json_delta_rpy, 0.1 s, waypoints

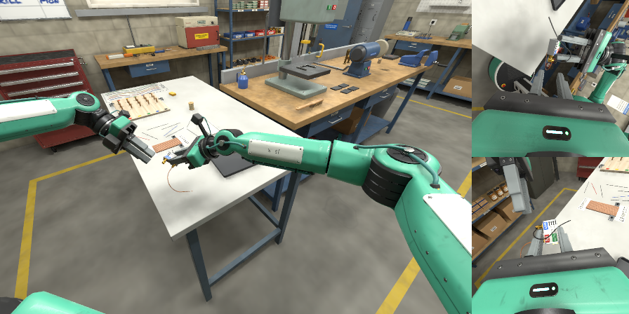R 568 335 159, 1 89 -45, 100 -1 0, 31. L 520 397 188, 0 -76 -65, 2 -65 76, 27. Camera 139 25 562, 75 19 -63, 25 -97 0

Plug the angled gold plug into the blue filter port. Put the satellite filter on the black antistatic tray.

{"right": {"position": {"x": 7.2, "y": -7.3, "z": -2.7}, "rotation": {"roll": -1.2, "pitch": 0.3, "yaw": -1.0}, "grip": 0.00}, "left": {"position": {"x": -8.7, "y": 16.1, "z": 19.7}, "rotation": {"roll": 0.1, "pitch": 0.1, "yaw": -0.2}}}
